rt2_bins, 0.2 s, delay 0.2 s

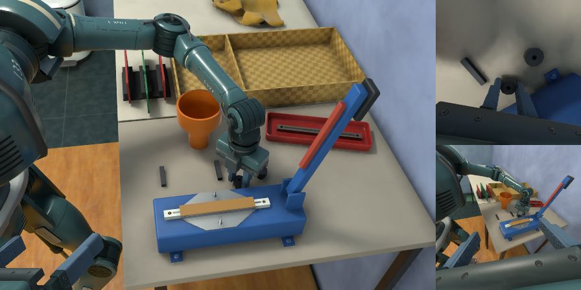R 301 -243 359, 20 90 -39, 93 -5 37, 110. L 515 160 27, 0 0 -100, 87 -49 0, 27. Base. Camera 517 -490 847, -6 67 -74, 99 13 4

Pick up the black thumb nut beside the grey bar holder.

0 128 128 128 128 128 128 0 127 127 147 128 128 135 216 128 128 128
